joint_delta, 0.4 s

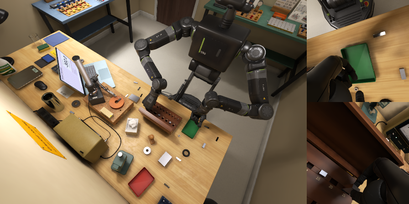R joints 70 35 -86 97 44 -78 64, 504 -150 831, -18 -13 -97, 98 -2 -18, 0, tips 15 38 124, 16 57 125, 7 45 63, -11 43 56, -22 42 51. L joints 50 40 -60 116 50 -94 -93, 447 178 866, 73 21 -65, 56 36 75, 13, tips 17 -27 106, 18 -66 108, 7 -43 74, -10 -40 66, -21 -39 59. Torso joints 303. Base. Camera 926 139 1712, -45 -29 -84, -59 80 4

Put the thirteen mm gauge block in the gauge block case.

Rt501509497i502490497m500500500r500500500l501499501 L477519578412613538540500t500501500i500500500r500500500l500500500 B500500500
